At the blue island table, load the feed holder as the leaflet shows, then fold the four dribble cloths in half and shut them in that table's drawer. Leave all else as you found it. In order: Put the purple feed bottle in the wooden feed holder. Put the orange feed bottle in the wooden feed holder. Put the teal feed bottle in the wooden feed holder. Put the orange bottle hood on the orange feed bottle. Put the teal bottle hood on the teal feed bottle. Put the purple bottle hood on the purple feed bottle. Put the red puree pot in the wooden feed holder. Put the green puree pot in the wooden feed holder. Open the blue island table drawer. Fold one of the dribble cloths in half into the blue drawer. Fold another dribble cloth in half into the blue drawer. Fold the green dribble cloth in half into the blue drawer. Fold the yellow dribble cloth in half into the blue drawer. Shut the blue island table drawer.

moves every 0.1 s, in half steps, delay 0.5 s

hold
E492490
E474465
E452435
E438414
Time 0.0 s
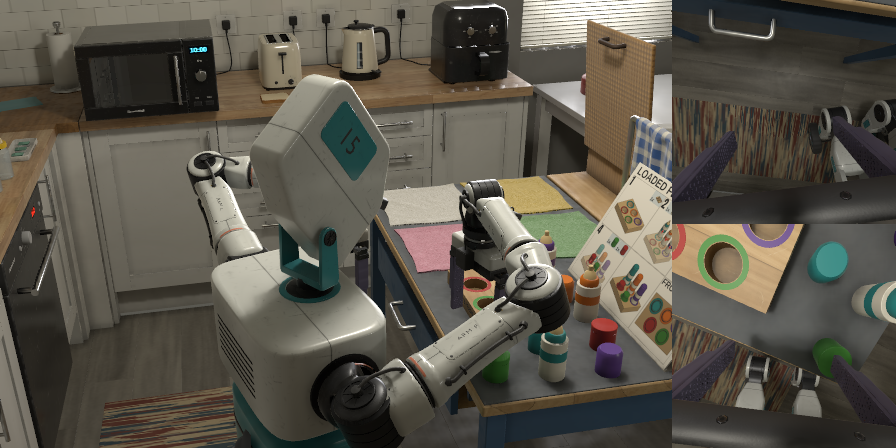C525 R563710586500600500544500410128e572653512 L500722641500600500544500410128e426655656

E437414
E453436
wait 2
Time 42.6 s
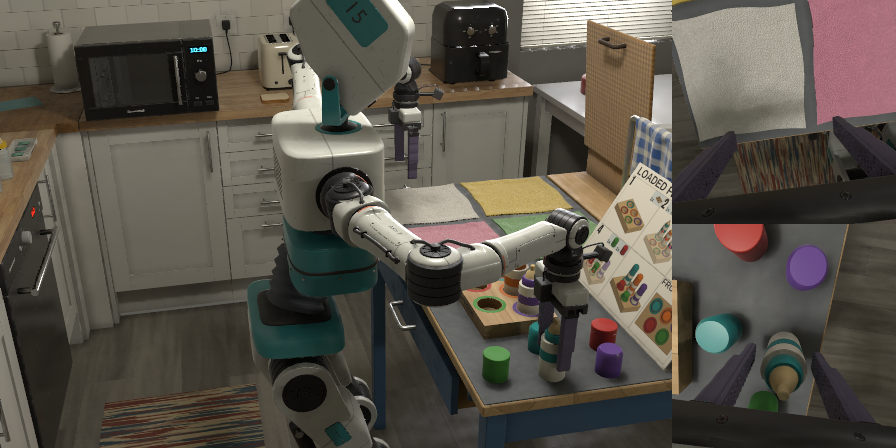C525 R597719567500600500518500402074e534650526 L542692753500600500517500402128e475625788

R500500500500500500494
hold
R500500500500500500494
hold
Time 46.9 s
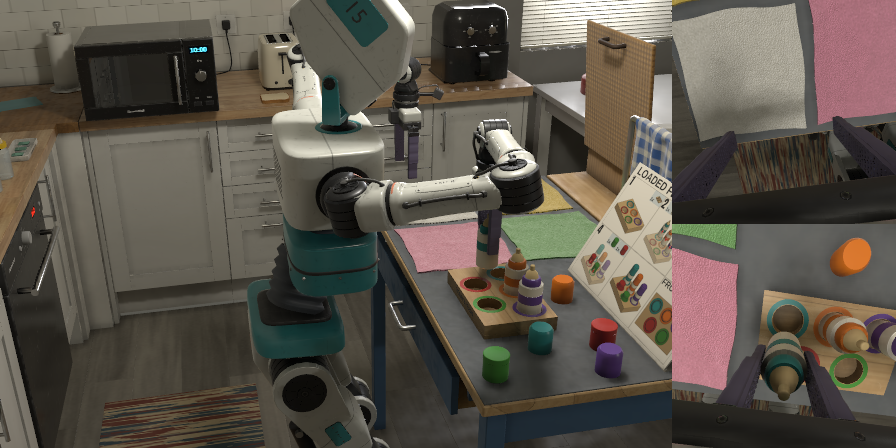C525 R582703653500600499518499402049e577635578 L542692753500600500517500402128e475625788

R504506501
hold
hold
hold
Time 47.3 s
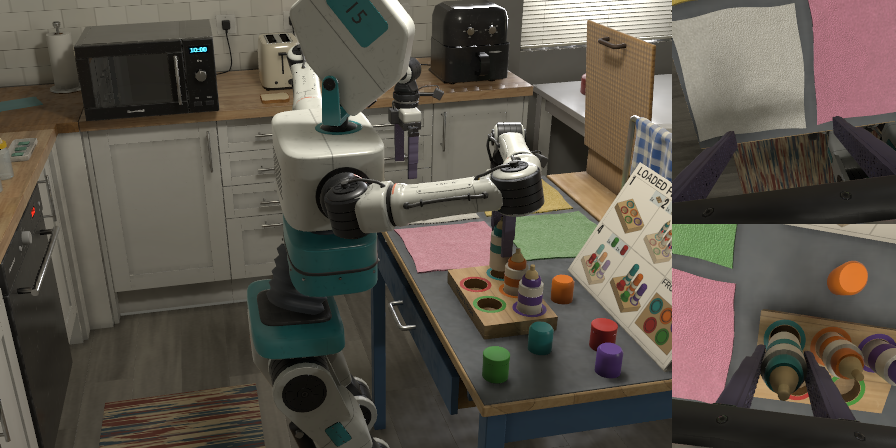C525 R588706654500600500518500402049e577637580 L542692753500600500517500402128e475626788

R502504499
R502510499501500502500
R500510500
R500508500
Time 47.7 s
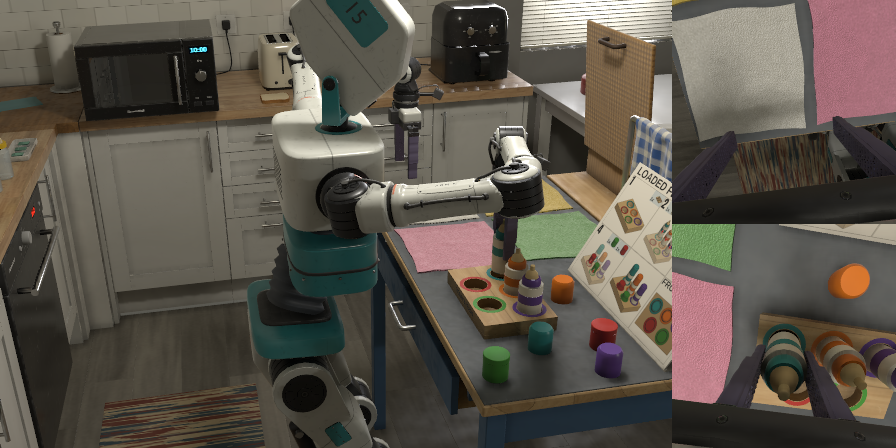C525 R589707654500600500518500402049e578638580 L542692753500600500517500402128e475626788

R500508500
R500510500
R499512498
R499512498
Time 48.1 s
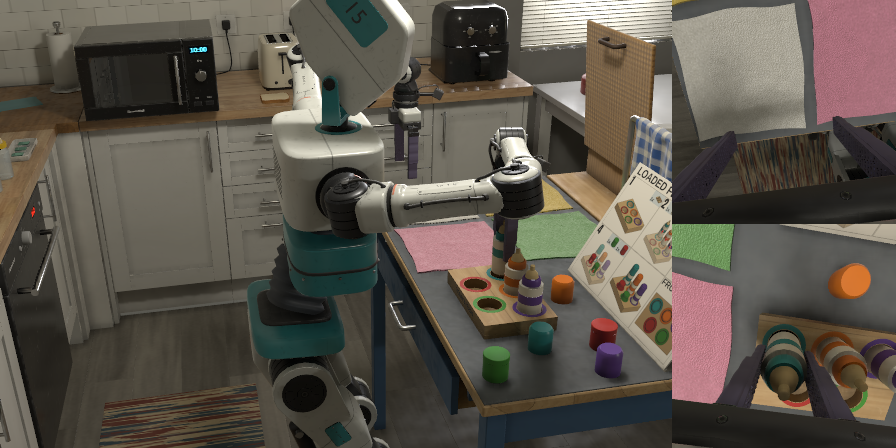C525 R590708654500600500518500402049e578639580 L542692753500600500517500402128e475626788

R500512500
R500514500
R500514500
R500512500
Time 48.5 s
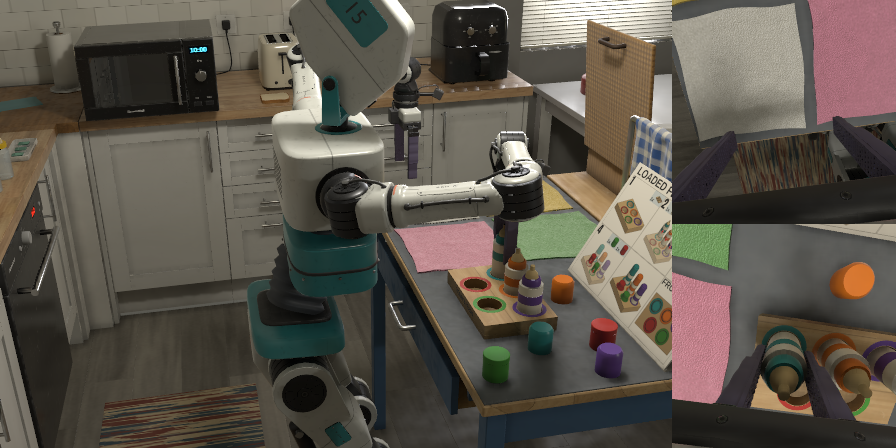C525 R590710654500600500518500402049e578640580 L542692753500600500517500402128e475626788

R500508500
hold
hold
R500500500500500500517
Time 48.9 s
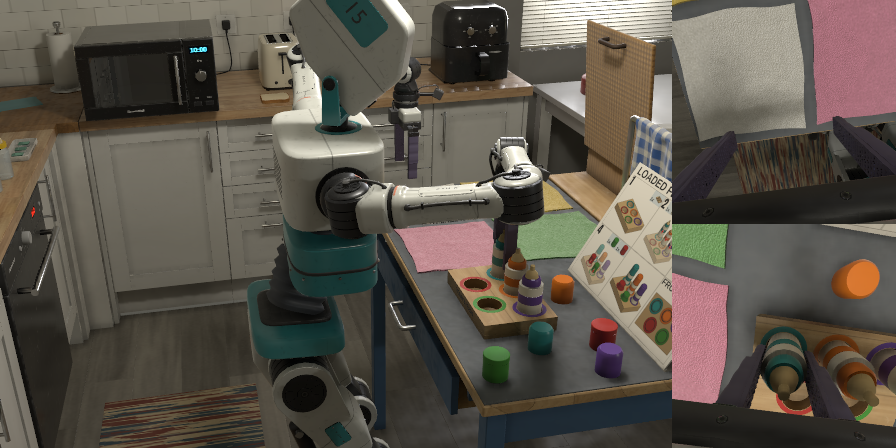C525 R590713654500600500518500402049e578641580 L542692753500600500517500402128e475626788

hold
hold
hold
hold
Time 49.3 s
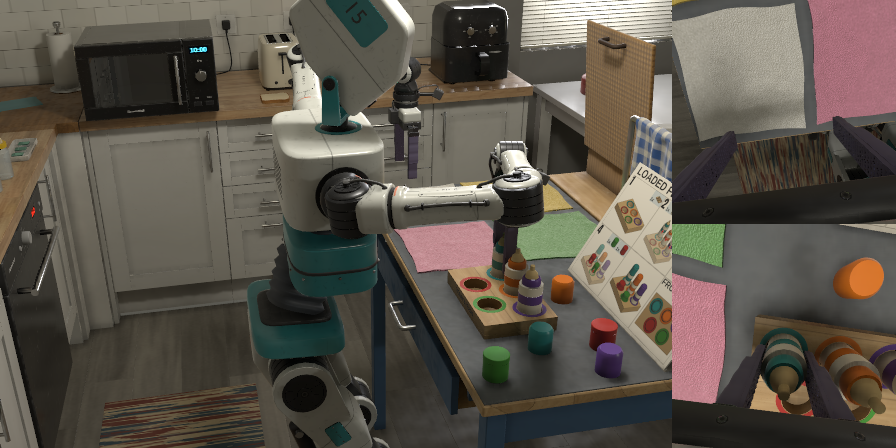C525 R590716654500600500518500402049e578642580 L542692753500600500517500402128e475626788

hold
hold
hold
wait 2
R516496503
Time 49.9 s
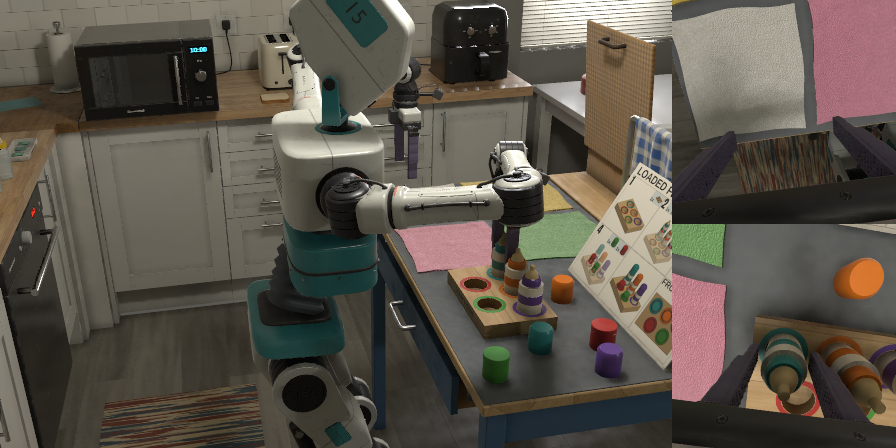C525 R590716654500600500518500402066e578642580 L542692753500600500517500402128e475626788

R532494508
R539494508
R539492508
R538492507
R541492503501500497508
R553490481
R565490455
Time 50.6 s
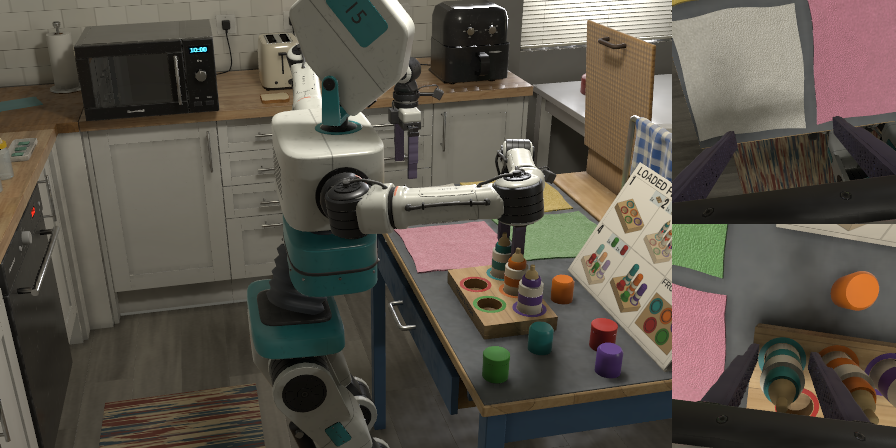C525 R594715655499600500518500402066e579642581 L542692753500600500517500402128e475626788

R562496446
R550504448
R545506450
R541510451
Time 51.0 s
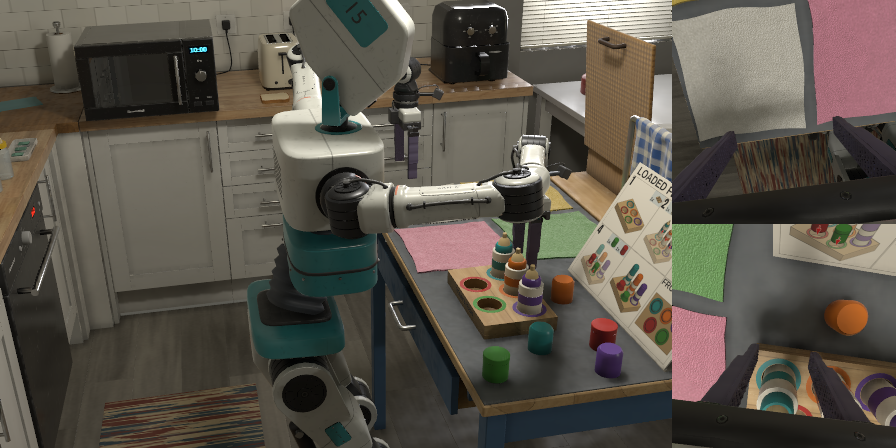C525 R602713656500600500518500402066e579642584 L542692753500600500517500402128e475626788

R524532469
R508550491
R501544502e501510502
R499530503e501504502
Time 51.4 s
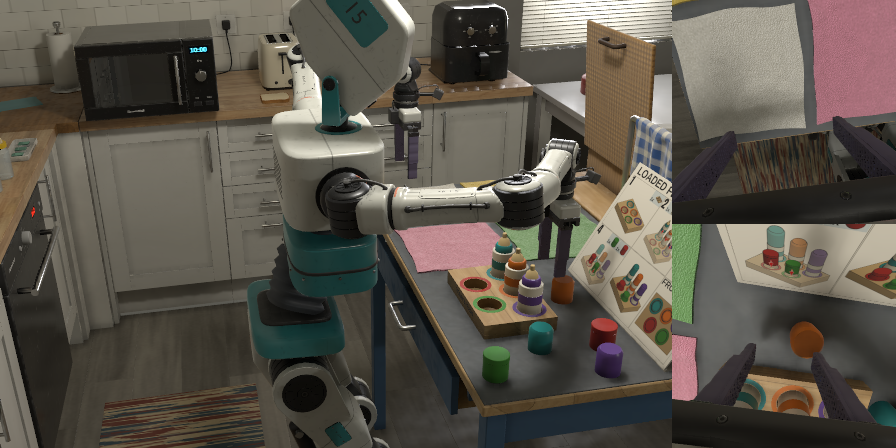C525 R616713644500600501518501402074e578643579 L542692753500600500517500402128e475626788

R500522500
R500522500
R500514500
hold
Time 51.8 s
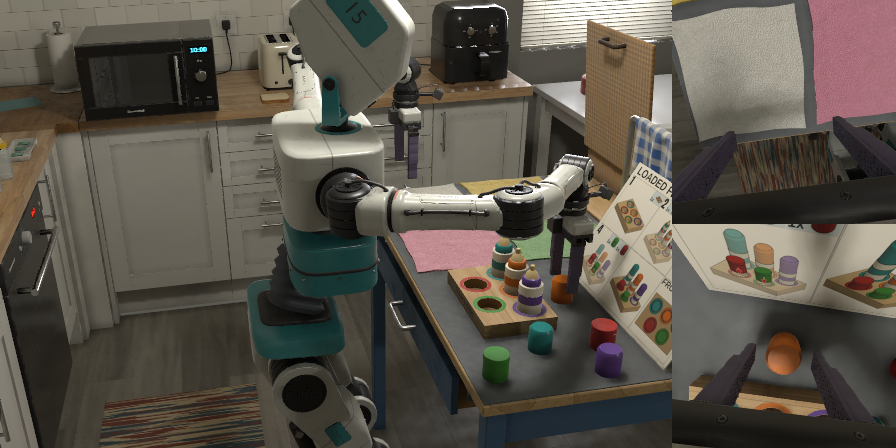C525 R620720639500600501518501402074e578647577 L542692753500600500517500402128e475626788

hold
R500500500500500500494
hold
hold
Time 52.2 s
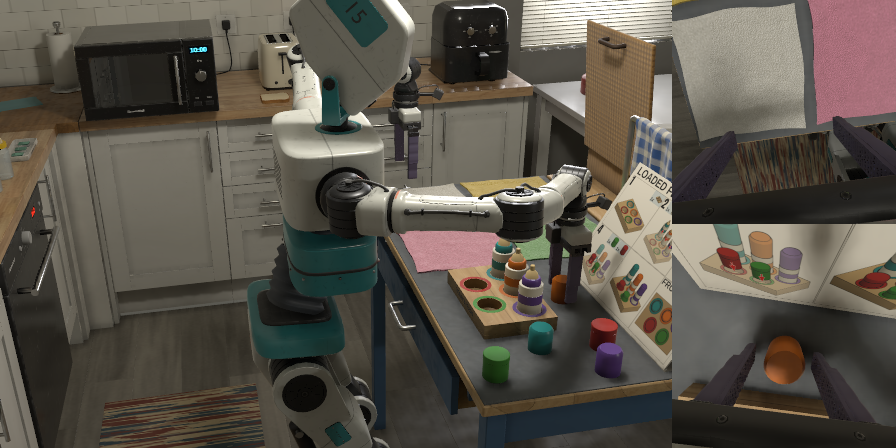C525 R620725639500600501518501402074e578649577 L542692753500600500517500402128e475626788

R500500500500500500494
hold
R500500500500500500494
hold
R500500500500500500494
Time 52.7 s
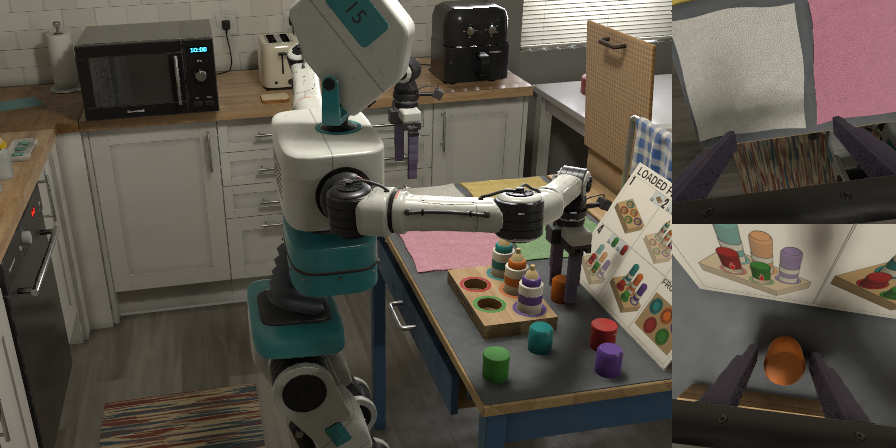C525 R620725639500600501518501402068e578649577 L542692753500600500517500402128e475626788

hold
R500500500500500500494
hold
R500500500500500500494
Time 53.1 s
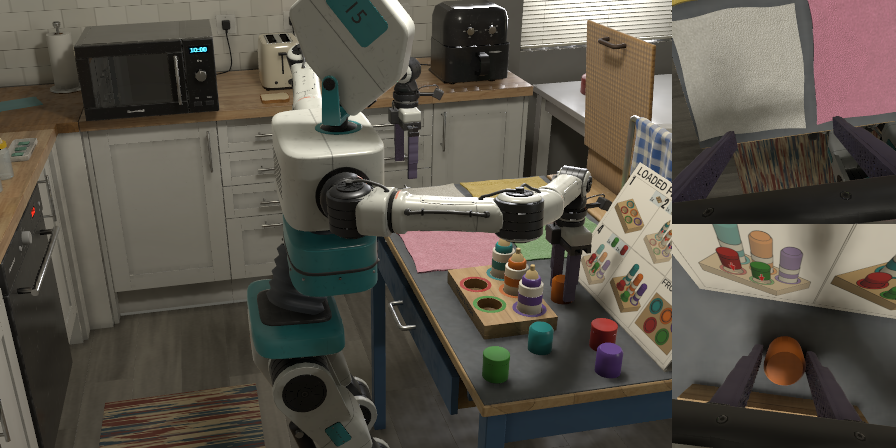C525 R620725639500600501518501402056e578649577 L542692753500600500517500402128e475626788

hold
hold
hold
R500500500500500500494
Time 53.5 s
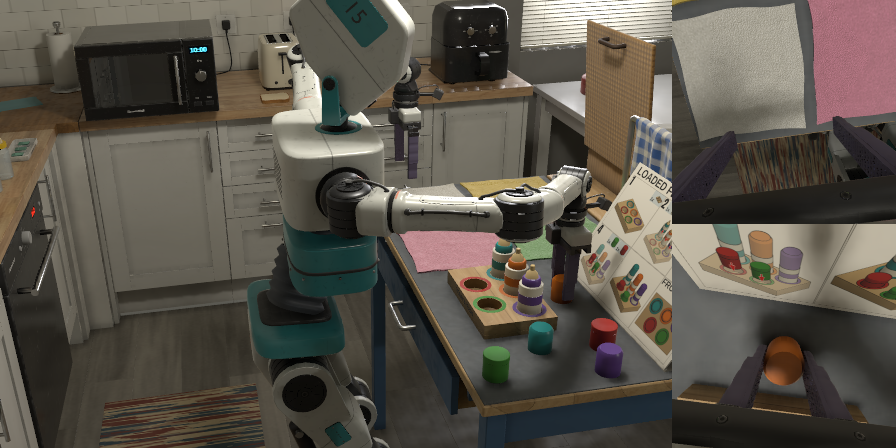C525 R620725639500600501518501402046e578649577 L542692753500600500517500402128e475626788

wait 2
R499484498498500501500
R501470497
R500464500
R498462501
R495450497
R489440497
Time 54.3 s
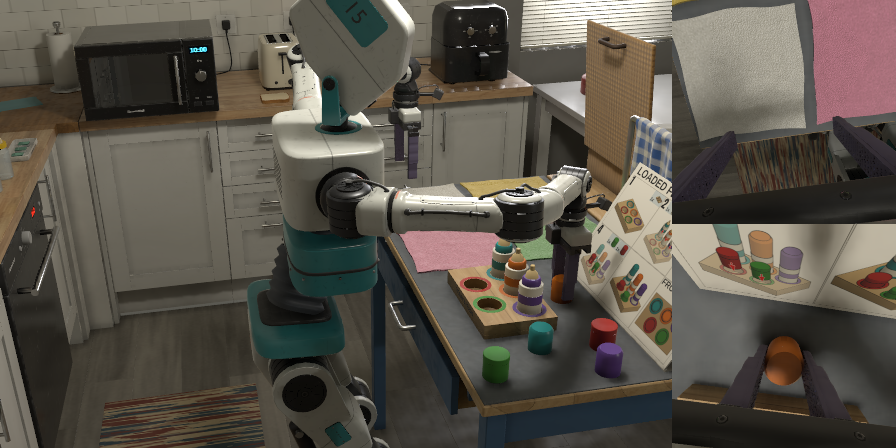C525 R620725639500600501518501402044e578649577 L542692753500600500517500402128e475626788

R485434499
R484434497
R486432496
R484436497
